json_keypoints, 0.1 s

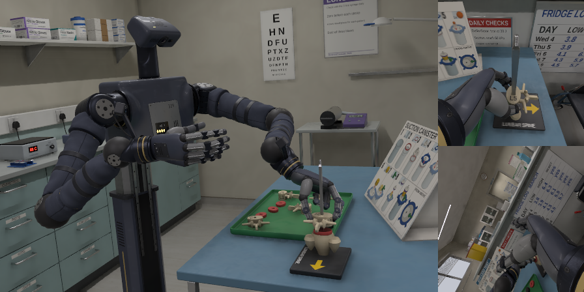R 578 -237 354, 36 92 17, 93 -35 -9, 96, tips 15 -12 123, 21 106 124, 4 106 125, -13 107 122, -28 104 102. L 722 -17 113, 38 -45 -81, -77 -64 -1, 42, tips 16 -18 124, 24 -76 125, 7 -73 125, -10 -42 56, -22 -41 51. Camera 1306 -936 492, -70 69 -17, 71 70 -7
{"right": {"points": [535.1, -346.8, 332.8, 524.1, -216.5, 358.9, 632.3, -257.0, 348.3], "thumb": [14.9, -12.0, 123.1], "index": [21.1, 105.6, 124.2], "middle": [3.9, 106.3, 125.3], "ring": [-12.6, 106.7, 121.6], "little": [-28.1, 104.3, 102.2]}, "left": {"points": [675.7, 36.0, 209.9, 697.8, -37.2, 112.4, 745.4, 2.4, 113.1], "thumb": [15.5, -17.8, 124.3], "index": [23.8, -76.0, 125.3], "middle": [6.5, -73.5, 124.9], "ring": [-10.0, -42.3, 56.1], "little": [-21.7, -41.4, 51.0]}}

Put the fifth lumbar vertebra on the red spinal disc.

{"right": {"points": [534.6, -346.7, 332.7, 523.6, -216.4, 358.8, 631.8, -256.8, 348.2]}, "left": {"points": [674.6, 35.6, 199.5, 702.1, -33.3, 102.2, 739.3, -2.4, 102.8], "thumb": [15.5, -20.7, 123.8], "index": [23.8, -74.5, 124.8], "middle": [6.4, -72.5, 124.4], "ring": [-10.5, -41.8, 56.5], "little": [-21.1, -40.6, 51.7]}}
